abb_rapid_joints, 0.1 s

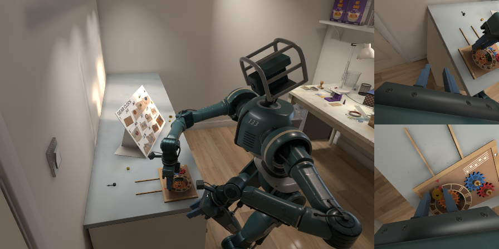R joints 77 3 -78 75 -107 98 87, 476 44 53, 1 -1 -100, -30 -95 1, 32. L joints 17 84 -20 133 -109 51 18, 428 270 115, 58 -34 -74, -51 -86 0, 32. Torso joints 320. Base. Camera 595 893 836, -19 -85 -49, -98 21 2
T_ROB_R: MoveAbsJ [76.6,3.0,-77.6,75.3,-106.8,98.2,86.9], vmax, fine, tool0;
T_ROB_R: g_MoveTo 31.8;
T_ROB_L: MoveAbsJ [17.0,84.0,-20.3,132.7,-108.5,50.7,18.2], vmax, fine, tool0;
T_ROB_L: g_MoveTo 32.0;
Set_torso [319.7];
Set_base [0.0,0.0,0.0];

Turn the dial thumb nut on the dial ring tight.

T_ROB_R: MoveAbsJ [77.2,3.2,-78.4,74.9,-105.6,97.6,60.7], vmax, fine, tool0;
T_ROB_L: MoveAbsJ [17.0,84.1,-20.3,132.7,-108.5,50.7,18.2], vmax, fine, tool0;
Set_base [0.0,-0.2,0.0];
